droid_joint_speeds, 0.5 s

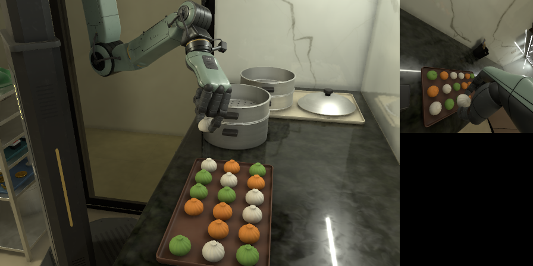R joints 64 -1 122 -27 -90 15, 192 -433 965, -24 -1 -97, -2 -100 1, 18, tips 20 31 149, 20 82 150, 8 53 78, -13 50 70. Torso joints 740. Base. Camera -247 -1131 1336, 46 77 -44, 86 -52 0

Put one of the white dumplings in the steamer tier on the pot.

[-0.66, -0.08, 0.27, -0.26, -0.37, 0.28, 0.98, 0.000, 0.000, 0.000, 0.000, 0.000, 0.000, 0.000, 0.000, 0.000, 0.000, 0.000, 0.000, 0.000, 0.000, 0.000, 0.000]
